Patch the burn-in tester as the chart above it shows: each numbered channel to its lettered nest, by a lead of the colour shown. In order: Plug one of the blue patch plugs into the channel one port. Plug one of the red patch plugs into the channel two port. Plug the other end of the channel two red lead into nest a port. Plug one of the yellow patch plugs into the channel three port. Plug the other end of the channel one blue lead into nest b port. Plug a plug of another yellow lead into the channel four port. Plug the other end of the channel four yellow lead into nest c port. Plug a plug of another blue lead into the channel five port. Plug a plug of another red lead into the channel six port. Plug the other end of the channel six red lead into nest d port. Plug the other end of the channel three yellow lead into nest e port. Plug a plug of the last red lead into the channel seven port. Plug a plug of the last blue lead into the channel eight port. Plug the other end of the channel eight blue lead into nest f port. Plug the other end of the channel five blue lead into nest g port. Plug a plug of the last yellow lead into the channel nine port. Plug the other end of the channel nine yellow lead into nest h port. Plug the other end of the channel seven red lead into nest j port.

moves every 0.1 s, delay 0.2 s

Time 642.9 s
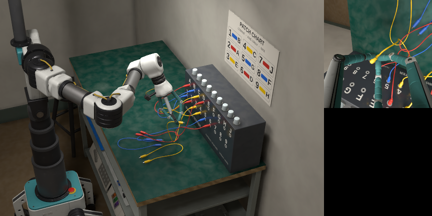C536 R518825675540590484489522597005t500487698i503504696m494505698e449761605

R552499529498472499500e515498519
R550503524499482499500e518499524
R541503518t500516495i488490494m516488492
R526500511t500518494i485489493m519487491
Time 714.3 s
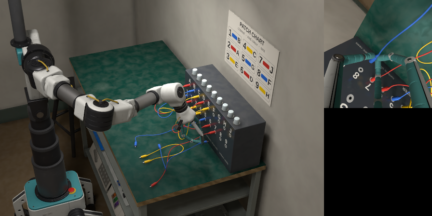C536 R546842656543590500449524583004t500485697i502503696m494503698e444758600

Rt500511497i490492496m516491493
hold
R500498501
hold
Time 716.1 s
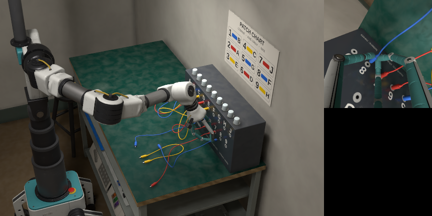C536 R554842660543590500450524584004t500486698i502503697m494504699e450758606

R505498503501501500500
R505498502503500501500
R504498501506500502500
R505497501508500502500t500517494i483488491m523486488
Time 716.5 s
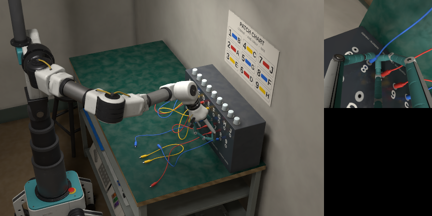C536 R556842661543590501451522584004t500486698i502503697m494504699e451758607

R504497501509500503500t500519493i479486489m526484486
R504496501510500503500t500522491i476484486m529482483
R504496501511500504500t500524490i474483485m531481482
R505496500511499504500
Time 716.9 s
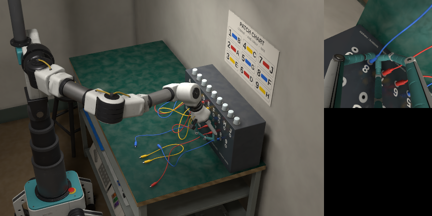C536 R557842661540591509451513586003t500486698i502503697m495504699e451758607

R505497500511499504500t500523491
R505497501511499503500
R505497501511500503500
R504496501511500503500
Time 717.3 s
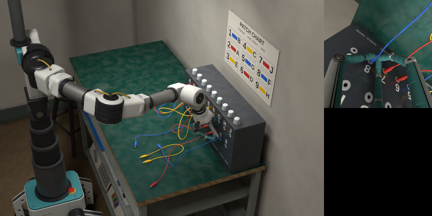C536 R558842661535592520450500587003t500487697i503504697m496504699e450759606

R504496501510500503500
R504496501510500503500
R504496501510500503500
R505496501510500503500
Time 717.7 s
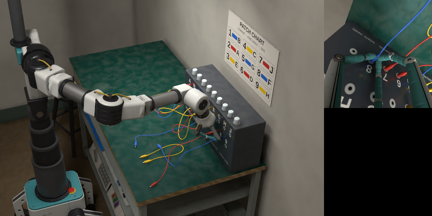C536 R558842661531590530451489586003t500487697i503504697m496504699e450759606

R505497502510499503500e506501508
R505496502510499503500e507502509
R505496503509500502500
R505495504508500502500
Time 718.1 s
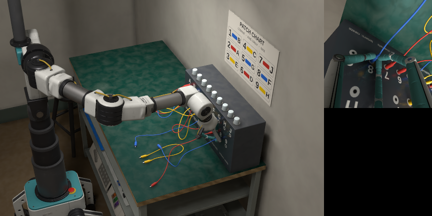C536 R559842661527588539451478584003t500487697i504504697m497504698e451760607

R505495504506500501500
hold
hold
Ri470483484
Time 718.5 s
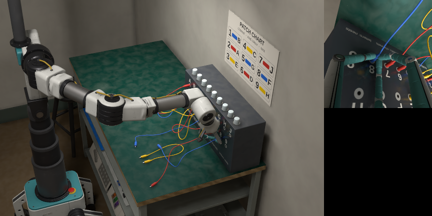C536 R559841661525586545452471583003t500487697i505504697m498504698e452761608

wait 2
R499496504t500514495i480489491m519487490
R496496503t500503499i495497498m505497498
R495496502t500499500i501500500m499500500
Rt500499500i501501500m499501500
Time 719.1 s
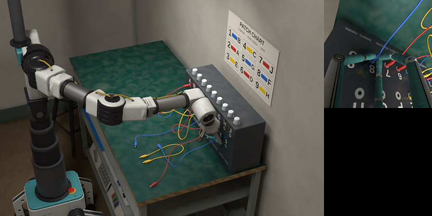C536 R559841661525586545452470583004t500486697i505504698m497504699e452761608

Rt500499500i501501500m499501500
Rt500499500i502501500m499501500
Rt500495500i508505500m493504499
R498498501t500492501i509505501m488505500
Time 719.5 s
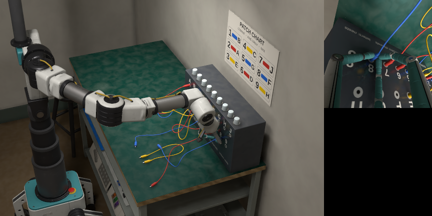C536 R559841661526585545452470582009t500483698i507505698m495505699e451761607

Rt500492501
R498497500t500498501m493502501
R495490499t500502501i502501501m494501501
R489482497500498500500t500504501m493501502
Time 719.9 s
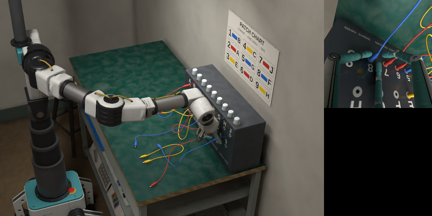C536 R558841661526585546452470582027t500475699i516510699m487510698e451761606

R474474491499494499500t500504500m493501501
R459472487497488499500m497500500
R448479489495479497500t500501500m501500500
R444490496494471496500
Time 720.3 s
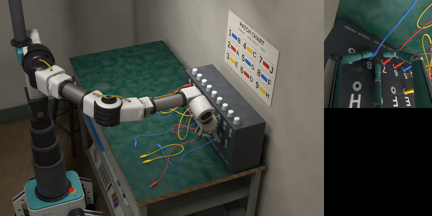C536 R554836660525585546449471581030t500479699i517510699m480511700e446759601

R449503506493465495500m502500500e488499488
R455513515493462494500e496500496
R459518520494460493500
R461521522495460493500
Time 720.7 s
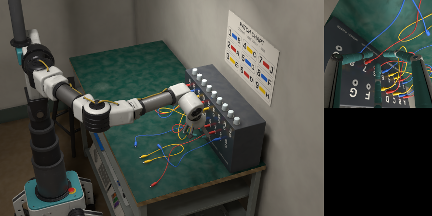C536 R538833658515587546426479563028t500480699i517510699m482511700e439758595

R462521523496460492500
R462522523496460491500
R462522523497460491500
R462522523498460491500
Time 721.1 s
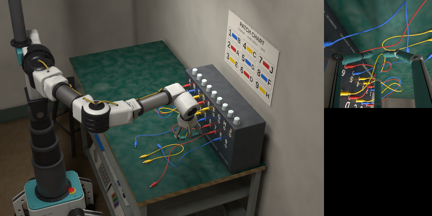C536 R525840665502590545404489527028t500480699i517510699m482511700e440760595

R461522523499460490500
R461524522500461490500e502505502
R460529521501465491500
R459533519502470493500
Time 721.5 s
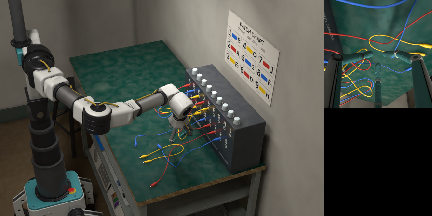C536 R513848672493591541401500484028t500480699i517510699m482511700e440762595

R464533516501480496500
R472529511501489498500
R482519506
hold
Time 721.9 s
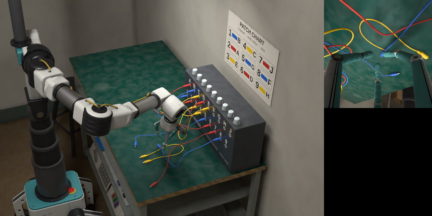C536 R499859678487591539412507453028t500480699i517510699m482511700e440764595

hold
hold
hold
R498505499
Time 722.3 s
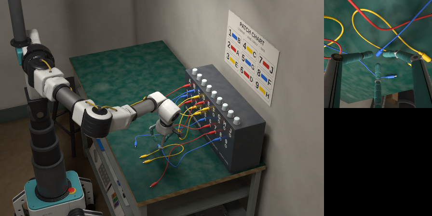C536 R497862678486591539412507452028t500480699i517510699m482511700e439765595

R498511498
R498516498
R498517499
R498514500
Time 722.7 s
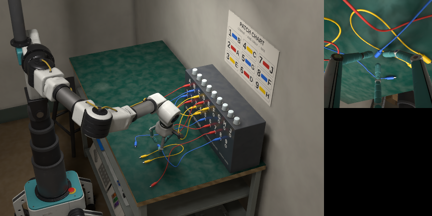C536 R497865678486591539412507453028t500480699i517510699m482511700e439766595

R498509501
hold
Ri504501502
hold
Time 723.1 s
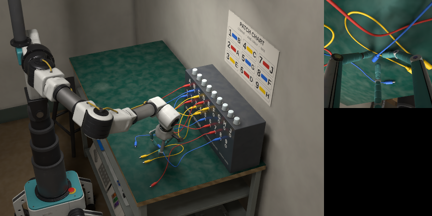C536 R497868677486591539412507453026t500480699i514509698m482511700e440767596

Ri507502503
Ri508502503
Ri509503504
Rt500503500i504500503m503498500
Rt500505500i500499502m505497500
Rt500505500i499498502
Rt500505500i499498501m505497500
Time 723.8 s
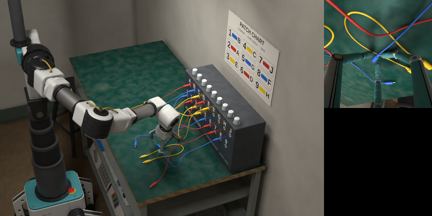C536 R497868677486591539412507453018t500483699i511507698m485508700e440767596

Rt500505500i499498502m505497500
Rt500505500i499498501m505497500
Rt500502499i502500501m502499499
Rt500510497i492494497m512493495
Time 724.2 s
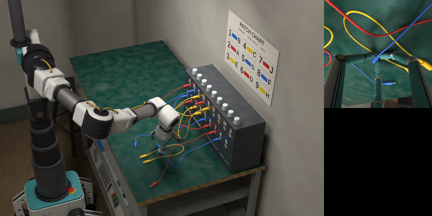C536 R497869677486591539412507453011t500487700i508506699m489507700e440767596

Rt500518493i482489492m521487490
Rt500523491i476485488m526483487
Rt500519493i482487491m519486491
Rt500516494i485489493m515487493
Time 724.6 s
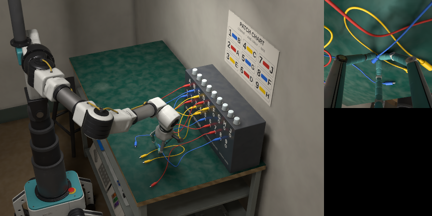C536 R497869678486591539412507453005t500488699i505505698m495507698e440767596

hold
Rt500519493i482487491m517486491
Rt500521492i480486489m520484489
Rt500522492i478485489m521484489
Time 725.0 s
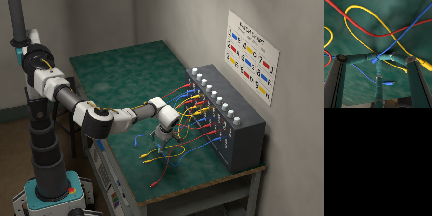C536 R497869678486591539412507453005t500488699i505505698m495507698e440767596

hold
Rt500518493i482487491m517486491
Rt500515494i486490493m513488493
hold
hold
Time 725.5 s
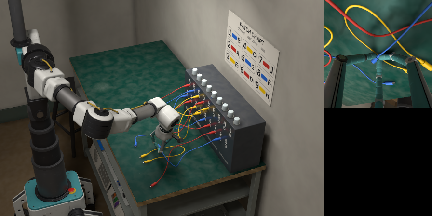C536 R497869678486591539412507453005t500488699i505505698m496507698e440767596

hold
R498490500500502500500t500516495
R499479500500505499500
R501462499501511499500
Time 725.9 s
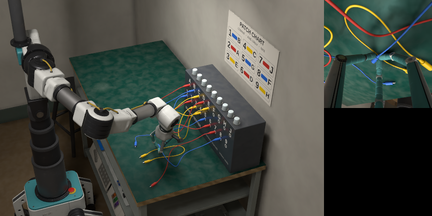C536 R497869678486591539412507453005t500488699i505505698m495507698e440767596

R504450498502518498500
R510447496504526497500
R515450494505532496500
R519455492505536496500
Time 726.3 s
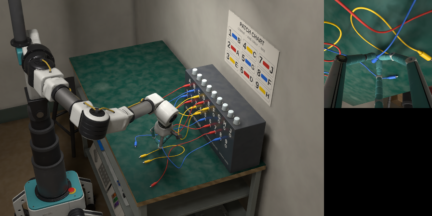C536 R499856677495590542406509468005t500488699i505505698m495507698e434764590

R522458492505538495500
R523460493505539494500
R523461494504539494500
R522461494504539493500
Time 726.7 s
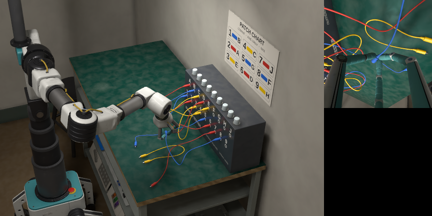C536 R506844675514588545401514503005t500488699i505505698m495507698e425761584

R523461495503539493500
R523461496502539493500
R525462498501539493500
R533467503501538493500e525499514
